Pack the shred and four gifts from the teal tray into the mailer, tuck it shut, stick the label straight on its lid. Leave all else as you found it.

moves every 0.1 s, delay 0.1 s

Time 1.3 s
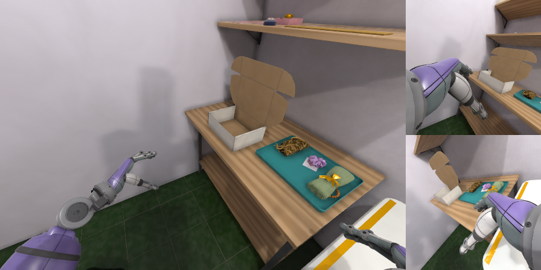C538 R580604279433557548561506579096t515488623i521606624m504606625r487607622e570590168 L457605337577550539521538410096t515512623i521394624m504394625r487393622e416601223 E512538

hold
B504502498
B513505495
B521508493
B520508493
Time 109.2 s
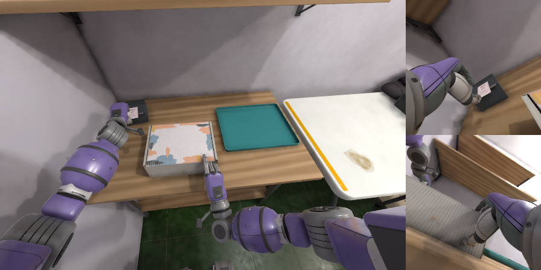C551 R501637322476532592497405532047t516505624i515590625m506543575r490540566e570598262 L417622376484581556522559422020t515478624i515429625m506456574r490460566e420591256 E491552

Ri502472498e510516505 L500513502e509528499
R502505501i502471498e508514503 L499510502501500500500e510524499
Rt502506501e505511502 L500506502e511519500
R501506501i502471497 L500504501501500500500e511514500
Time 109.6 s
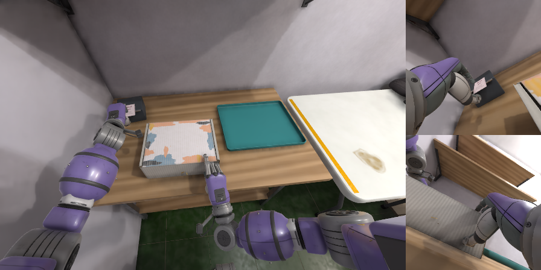C551 R502628317476531592497405531048t516504624i515590625m506543575r490540566e577596260 L418619372484580557522559423020t515478624i515429625m506456574r490460566e424594251 E491552

R501505501t503507500i502470497 L500500501e510507500
Ri502470497 Le506502500
Rt503508500i502470497
Rt502509500
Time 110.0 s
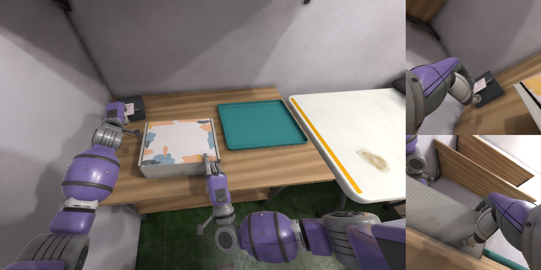C551 R502626317476531592497405531048t517503624i515589625m506543575r490540566e578595259 L418617371484580558522560423020t515478624i515429625m506456574r490460566e428596250 E491552

Rt502510500i502470496
R501506500498500501500 L500502502
R501504499492500500500t503511500 L498506505500499500500
R502501497485501499500i502470496 L497511509
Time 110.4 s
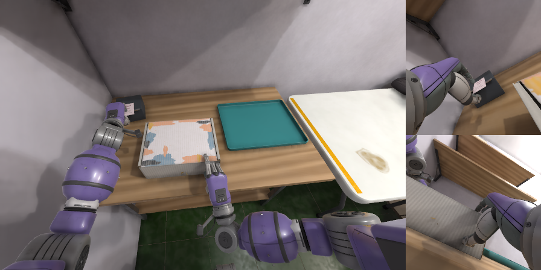C551 R502626317475532592497405532046t517505624i515588625m506543575r490540566e578595259 L418617372484580558522560423020t515478624i515429625m506456574r490460566e428596250 E491552

R502498495482501498500t501508500i502470496 L497513512
R502495495483500499500t498498501 L497512513500499500500
R502492496488499499500t496493501i502474497 L496508512
R502491497493500500500i502478497 L497504510
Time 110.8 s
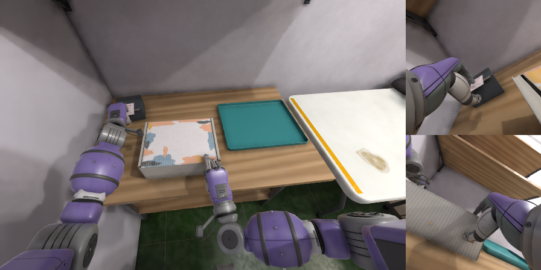C551 R502623315476550583496414551035t518512625i515580625m506543575r490540566e584592258 L416622376483580558523560424020t515478624i515429625m506456574r490460566e431595254 E491552

R501493498t498496499i502483497 L497501510
R501495498i501490498 L497500509
Ri500498500
Ri500505501 L499501502
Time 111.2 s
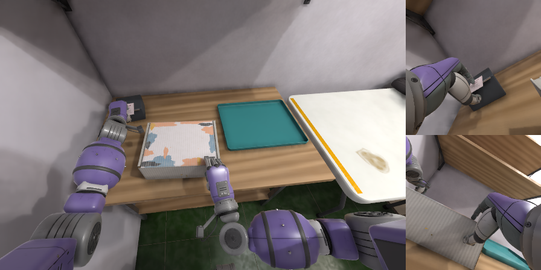C551 R503619314477554581495416554033t515507624i517565624m506543575r490540566e587591258 L415622380483580558523560424020t515478624i515429625m506456574r490460566e432592259 E491552

Ri499510501
Ri499514501
Ri499515501
Ri499511500
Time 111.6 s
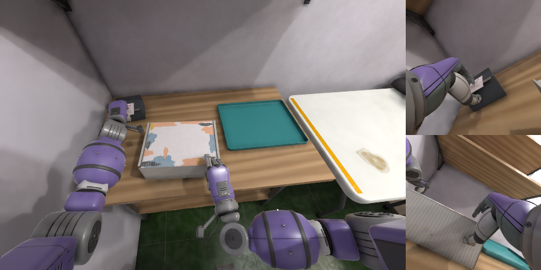C551 R503619314477554581496416554039t515507624i516578625m506543575r490540566e587591258 L415622380483580558523560424020t515478624i515429625m506456574r490460566e432592260 E491552

Ri500507500
Ri500503500 L500501499
hold
hold
Lt500499500
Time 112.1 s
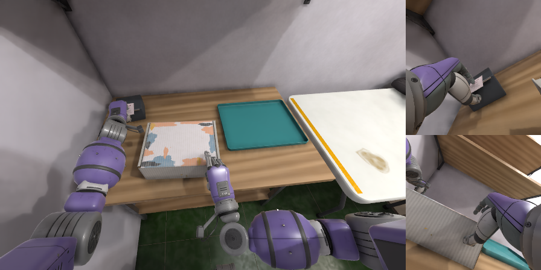C551 R503619314477554581496416554044t515506624i515587625m506543575r490540566e587591258 L415623380483580558523560424020t515478624i515429625m506456574r490460566e432592259 E491552

Lt500495500i500505500
Lt500495500
Lt500495500i500505500
Lt500498500
Lt501494499i501506499m500500499r500500498
Lt500499500i500502500m499500500r501500500
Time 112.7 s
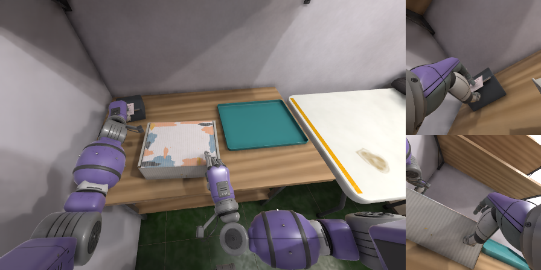C551 R503619314477554581496416554044t515506624i515587625m506543575r490540566e587591258 L415623380483580558523560424012t515472624i515434625m506457574r490460566e432592259 E491552

L500499500t500495499i500505499m500500499r500500499
L500497501t499500500i499501500m500500501r500500501
L500496502t500497500i500503500
L500496502i500503501
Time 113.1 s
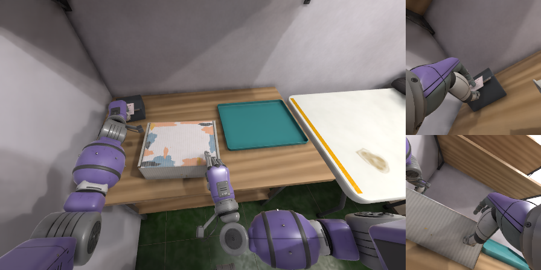C551 R503619314477554581496416554044t515506624i515587625m506543575r490540566e587591258 L415622380483580558523560424005t515468624i516439625m506457573r490460565e432592259 E491552

L499497501t500497500
L499497501t500497500i501505500
Lt500497501i501506500
L500499501t500497501i501506500
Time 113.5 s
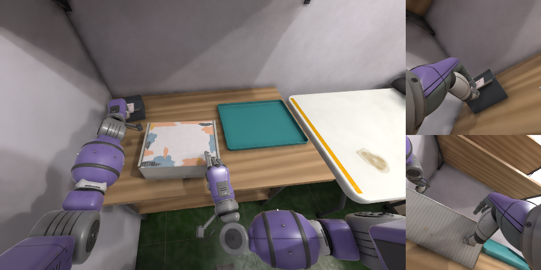C551 R503619314477554581496416554044t515506624i515587625m506543575r490540566e587591258 L414621381483580558523560424001t515465624i516442626m506457574r490460566e432592260 E491552

Lt500496500i501505499
Lt499494499i500503499
Lt500495500
Lt501496498i501506498m500500499r500500499
